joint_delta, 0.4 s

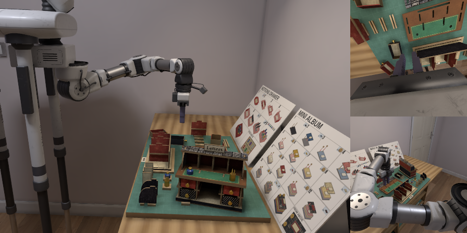R joints -41 102 82 108 76 94 -58, 696 -113 156, 0 0 -100, -17 -99 0, 18. Torso joints 609. Base. Camera 480 -1208 506, 16 94 -29, 99 -16 3

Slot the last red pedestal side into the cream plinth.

R455481523403535500646503 B500500500
